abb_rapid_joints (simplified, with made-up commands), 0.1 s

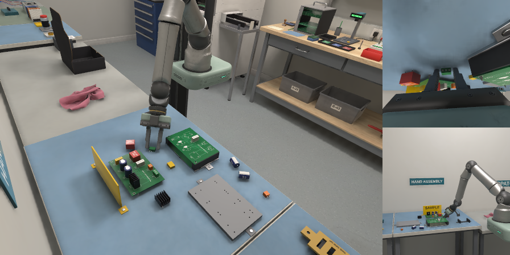R joints 60 46 0 115 -25 -23 12, 371 -489 866, 46 -45 -76, 71 71 1, 32. Torso joints 581. Base. Camera 989 -850 1485, -60 54 -59, 62 78 7
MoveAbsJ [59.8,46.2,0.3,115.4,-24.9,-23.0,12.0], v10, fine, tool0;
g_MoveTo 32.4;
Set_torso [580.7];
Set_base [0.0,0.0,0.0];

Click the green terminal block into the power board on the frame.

g_MoveTo 0.4;
Set_base [0.2,0.0,0.0];
